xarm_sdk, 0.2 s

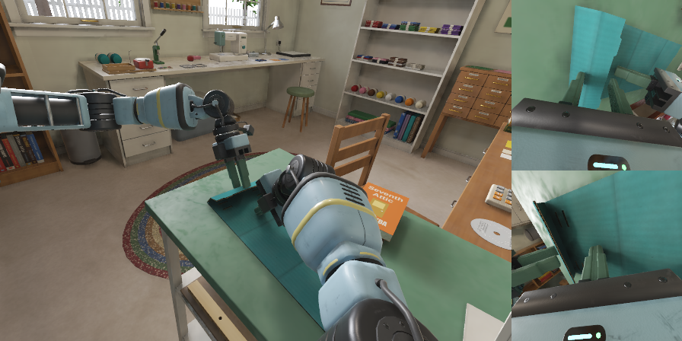R 583 50 15, 2 59 -80, 0 -80 -59, 0. L 583 135 47, -1 -53 -85, -1 -85 53, 41. Base. Camera 245 -308 429, 56 64 -52, 78 -62 7
right.set_servo_cartesian([583.1, 49.9, 15.3, -143.6, -0.9, -0.5])
right.set_gripper_position(0)
left.set_servo_cartesian([583.0, 135.0, 46.5, 148.0, -0.1, -0.9])
left.set_gripper_position(315)
base.move(0.0, 0.0, 0.0)

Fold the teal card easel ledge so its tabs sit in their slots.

right.set_servo_cartesian([583.3, 49.0, -2.8, -144.8, -0.5, -0.6])
left.set_servo_cartesian([584.1, 133.1, 41.4, 146.9, 0.1, -1.5])
left.set_gripper_position(220)
